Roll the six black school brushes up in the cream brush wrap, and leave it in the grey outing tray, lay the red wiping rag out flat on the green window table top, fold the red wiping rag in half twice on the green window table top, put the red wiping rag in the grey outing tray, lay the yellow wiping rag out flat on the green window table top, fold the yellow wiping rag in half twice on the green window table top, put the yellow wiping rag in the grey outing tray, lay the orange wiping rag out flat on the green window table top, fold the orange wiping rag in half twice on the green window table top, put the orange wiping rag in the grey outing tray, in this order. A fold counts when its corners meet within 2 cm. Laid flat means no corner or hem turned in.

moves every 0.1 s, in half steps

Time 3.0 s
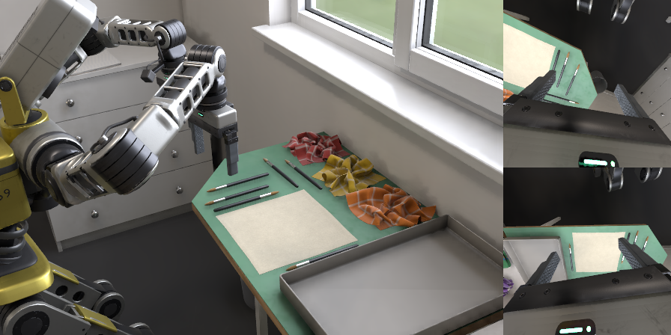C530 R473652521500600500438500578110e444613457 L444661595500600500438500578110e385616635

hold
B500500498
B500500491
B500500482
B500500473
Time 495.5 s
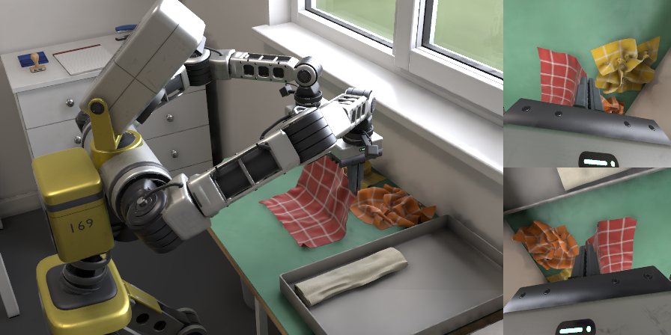C530 R549688548500600500411500455002e517619485 L525688597501600500590500545002e456634616

hold
hold
hold
hold
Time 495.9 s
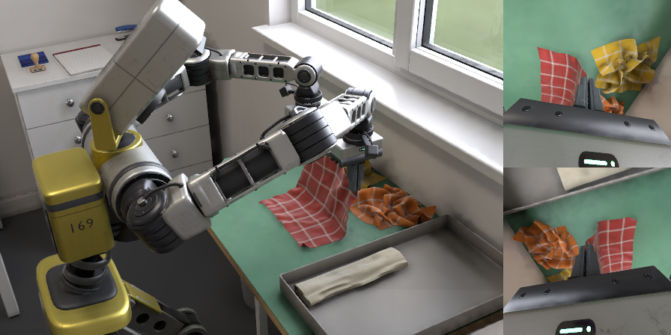C530 R549688548500600500410500455002e517619485 L525688597500600500590500545002e455634616

hold
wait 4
Re506512496
Re515528488
Re518538483
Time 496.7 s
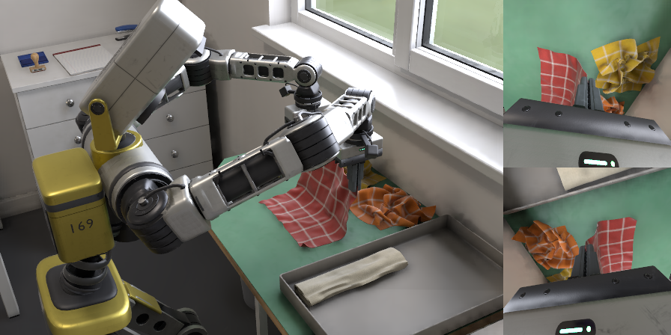C530 R549688548500600500410500455002e519622484 L525688597500600500590500545002e455634616

Re518540485
Re516540491
Re515542494
Re512540496
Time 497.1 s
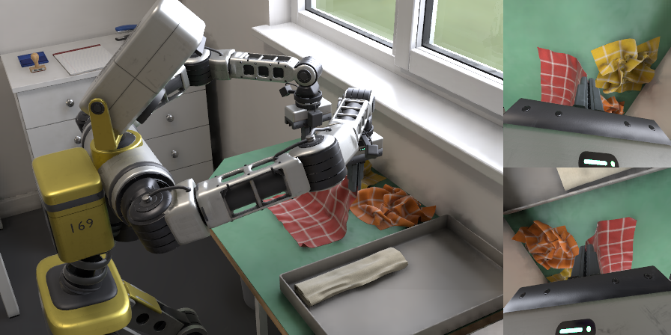C530 R549688548500600500410500455002e522631481 L525688597500600500590500545002e455633616

Re510542495
Re509540499
R498506499503500492500 L498504499504500493500
R495512496507498486500e507516468 L494510498510500484500
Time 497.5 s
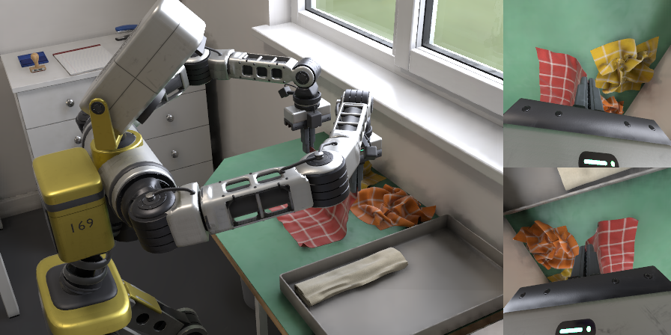C530 R549689548504600501411504456002e524638480 L525689596504600502589496545002e455633617

R487514494509498480500 L487514495512500477500
R482514492512500477500 L480514491511500474500
R474514489513500475500 L474514489512500472500
R468516487512500477500 L468516487513500473500
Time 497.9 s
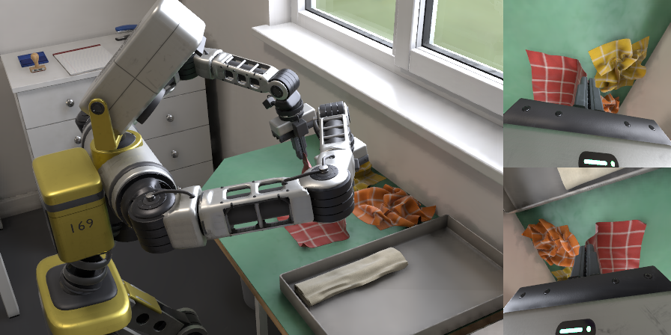C530 R544692546521597510413523456002e525639470 L520692595523597511586474543002e447632624

R467520486512500477500 L467520486513500473500e464488524
R467522486512500477500 L467522486513500473500
R465526484510500476500 L467524486513500473500
R465530486510500478500 L465530486513500475500
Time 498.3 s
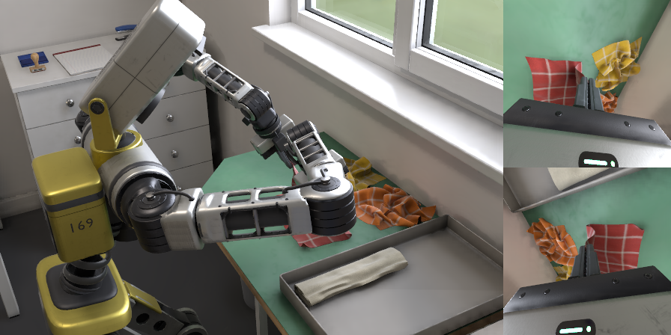C530 R537697543538591518419542459002e525640462 L513697592542588521579453539002e440631628

R466534488511498480500e503568480 L467534485510500478500
R470534490510498482500e500618481 L471536486509500480500e499510504
R475538487508500484500e491626484 L473536487510500482500e503522503
R475538487507502486500e484606490 L474536489510500484500e508530503
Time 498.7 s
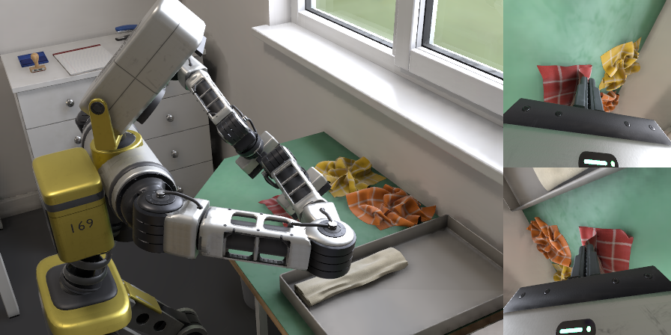C530 R531704540548584525425554462002e525660458 L507704589554580527571440535002e439634630

R476536490507502486500e480586491 L476536490507500486500
R478536490505500487500e480572491 L478536490506500487500
R480532491503500491500e482556492 L480532491504500489500
R480528491e484544492 L480530491503500492500
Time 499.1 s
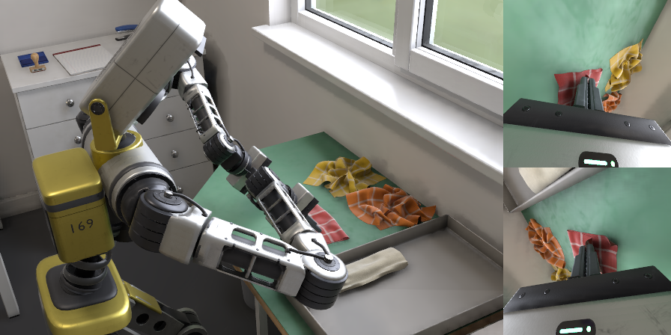C530 R526711538555579527429561464002e521675456 L502711587561574530566432533002e441641630

R482524490501500498500e486530491 L482524492
R485520489e487524489 L484518490
R487514487e489518488 L486514493
R489510488 L486510493
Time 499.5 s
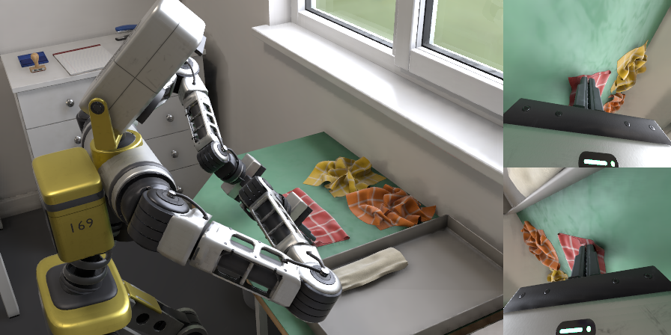C530 R523715536555579527430561464002e518681454 L499715585561573530565432533002e442644629

R491506489 L487506494
R492504491 L490502492
R494502494
hold
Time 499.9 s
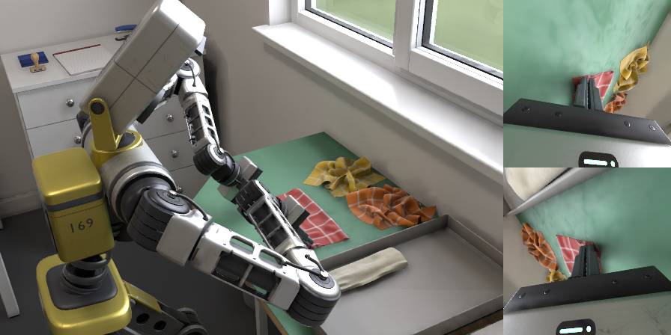C530 R521716534555579527430561464002e517681452 L497716584561573530565432533002e443645629

hold
hold
R502498501500500500512 L502500501500500500512
R504496501 L504498501
R505496504 L501498503
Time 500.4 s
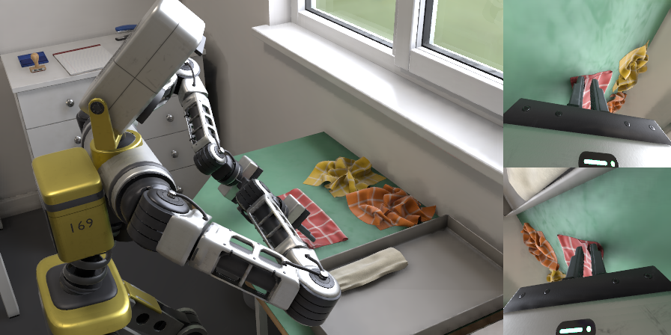C530 R522715534555579527430562464014e517681452 L498715584561573530565432533013e443645629

R507496504 L503496503
hold
R500500500
R493500496497496501500 L494500498499500502500
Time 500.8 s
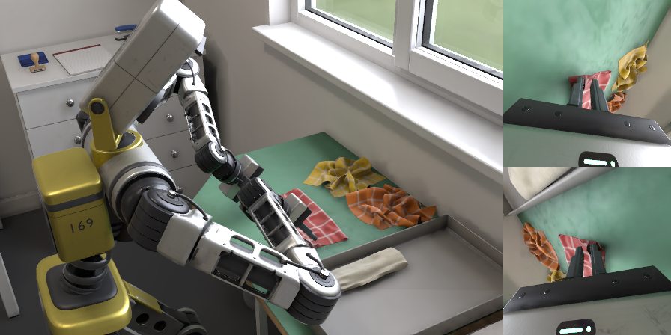C530 R523715535555579527430561464014e517681453 L498715584561573530565432533014e442644629

R486500491492492504500 L487500495499500504500
R485500489490490505500 L484500492498500506500
R485500489490488505500 L482502492498500506500
R485500489489488502500 L482502492498500506500
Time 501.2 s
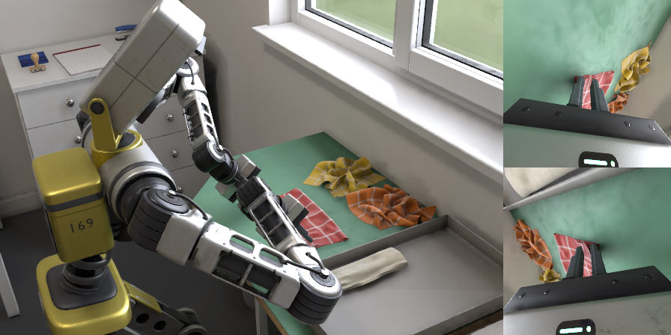C530 R520715533551582526431557456014e518680452 L495715583559576529568434534014e442644630

R485500489489490502500 L482500492496500505500
R485502489490490505500 L484500492496500505500
R485500489490488505507 L483500494496498507507
R487490487485480507500 L486492493489490509500
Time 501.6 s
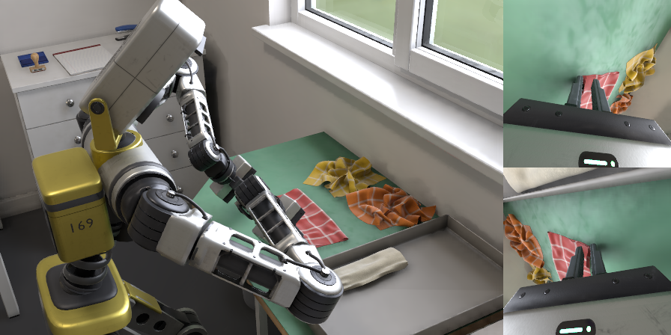C530 R516715530547585523433551446015e518679451 L491715581555579527570438536021e442644630

R493478485482472511512 L487484494482480511506
R499466483481470513500 L489476494479474512500
R506460481479470512506 L491468497479474512507e489476502
R512456483479468512500 L494462498478474514500
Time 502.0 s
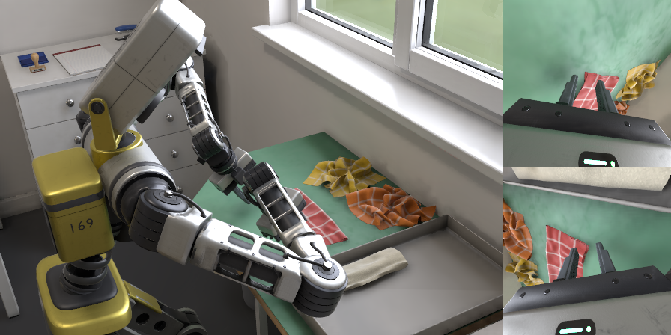C530 R516709527535592519444537426033e520672449 L489710580544586524567450555034e439641631

R517458482479468512507 L496462499477474513506
R515464486479468512500 L498468499477474511500
R512470489482472511500 L498476499479476512500
R508482494489482507500 L501486498487486508500
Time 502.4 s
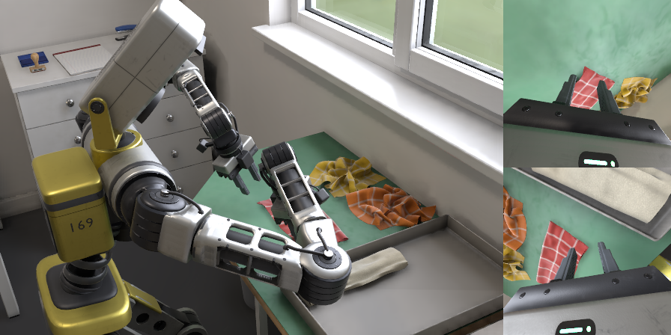C530 R519701524523597512460521411040e522665449 L488703580532593516558467574040e436638633

hold
hold
hold
R510500508497490503503 L502502494497486501503
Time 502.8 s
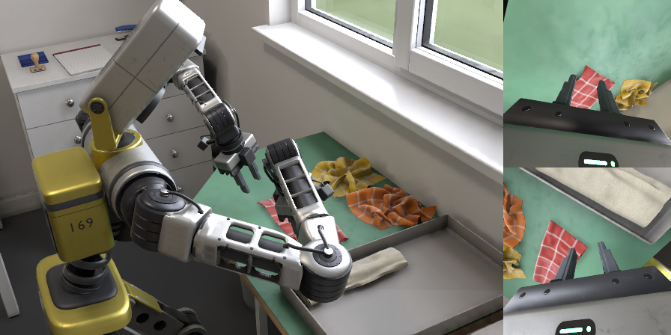C530 R520700523522597511463519409040e522664449 L488702580531594515557469576040e435637633

R521500513494480506507 L505502487493474502507
R528500522494476506500 L507502479492470504500
R533500528496478507503 L508502475492470504504
R535500535496478507500 L512502472490470503500
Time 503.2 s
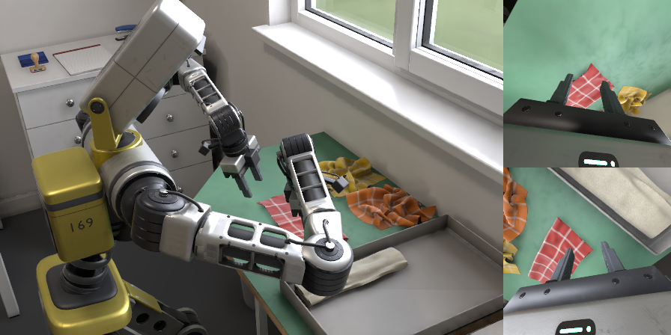C530 R525700528515598510476513404050e523663453 L489703576526595516541475587051e441638629

R535502539496476507504 L512502470491470501503
R533504547496476505500 L513504468491472501500
R533506553496476505503 L515504467490472503504e532500473
R529508558494476506500 L518506466490470503500
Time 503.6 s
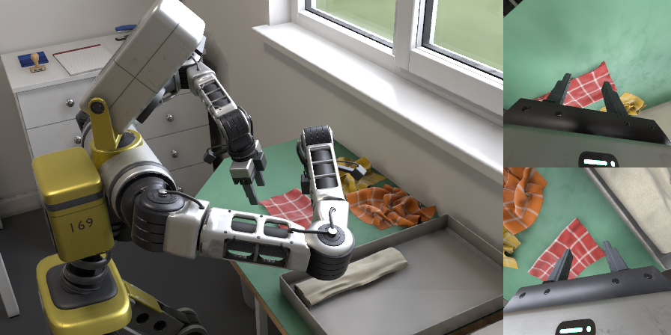C530 R532701537509599508493509401057e525663463 L492703569521597514522481596058e448639625

R526510562494478506504 L520508467490470503503
R519514563496478505500 L520510467490470503500
R514516564496476505503 L522512467491470501504
R508518562496476505500 L524514472491470501500
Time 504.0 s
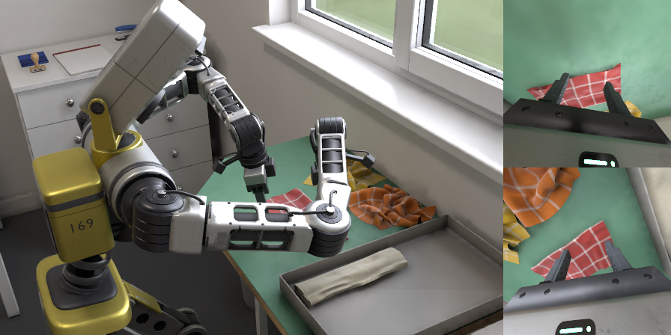C530 R536703551503600505510505401064e524662478 L497705562516598512500488599065e455641619

R503518560496478505504 L525516477490470503503
R496522556496478507500 L525516481490472503500
R491522552496476507503 L526518486491472501504
R485524544496476505500 L523518493491470501500
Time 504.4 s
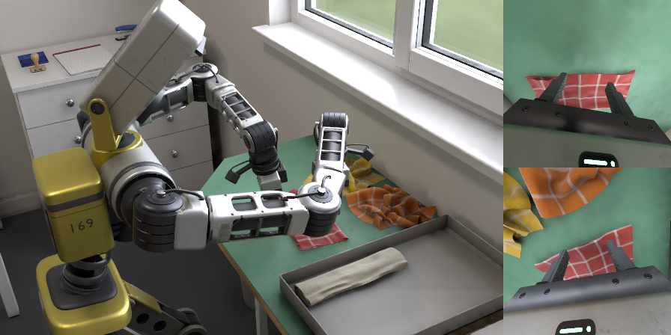C530 R536708563497600501527502404071e521662492 L502709558511599508478494597072e459645614

R482522534496476505504 L520516498490470503503
R481520525494478506500 L516514501490470503500
R482518517494478506500 L514512503493472502500
R489510509 L508508503496484501500
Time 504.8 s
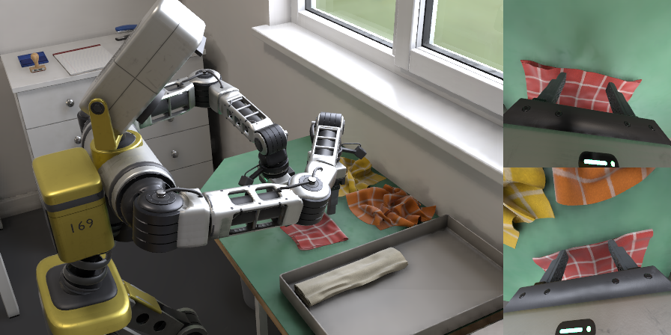C530 R532712569492600496543500410075e517662501 L506712558508600504457499590075e460649614

R497504503500496500500
hold
L500500500500500500500
L500502500
R497508497 L502508501e500498500
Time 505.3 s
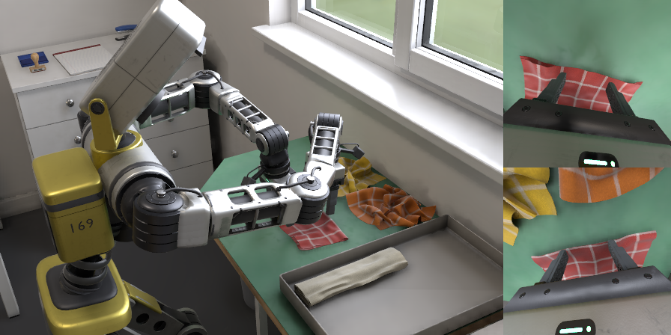C530 R531713569493600496545500411075e517662502 L506713558508600504455500589075e460649614

R495516496 L502516501e504500495
R494520498 L504520501
R494518498 L502518501
R496514499 L502514501
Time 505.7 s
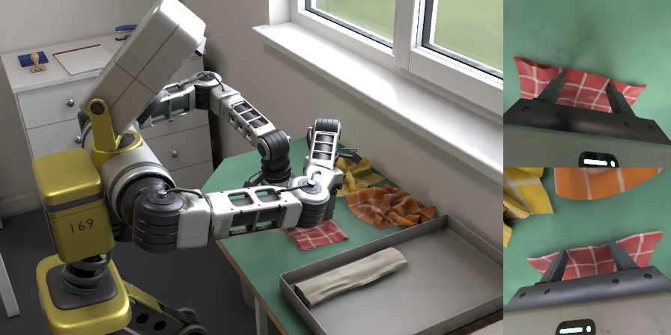C530 R530716569493600496545500411075e517664501 L507716558508600504455500589075e460650613

R499510497 L500510500
R500508500 L500508500
R500506500 L500506500
L500506500
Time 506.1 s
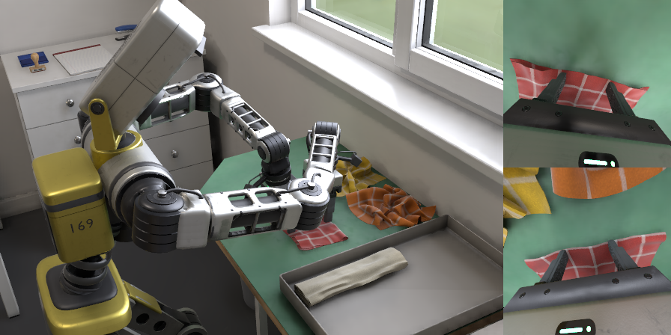C530 R530718568493600496545500411075e517665501 L507718558508600504455500589075e460651613

R500504500500500500492 L500504500500500500492
hold
hold
hold
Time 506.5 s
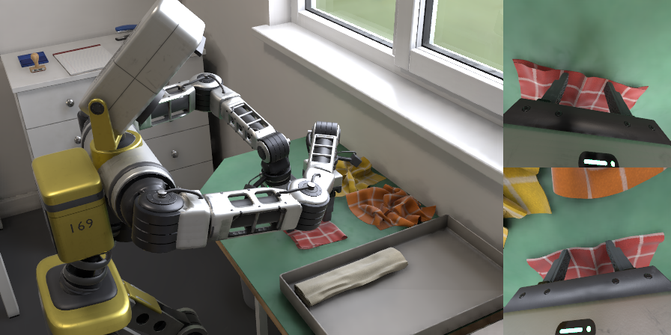C530 R530718568493600496545500411067e517665500 L507718558508600504455500589067e460651613

R501504498499500502493 L500504500500500500493
hold
R501504498498500499500
hold
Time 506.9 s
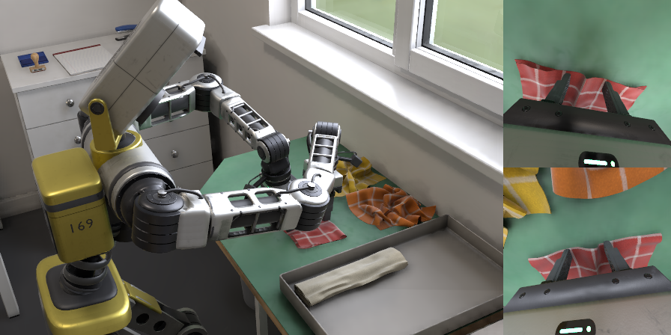C530 R530718568492600496545500411060e517665500 L507718558508600504455500589060e460651613

hold
R500504500500500500493 L500504500500500500493
hold
hold
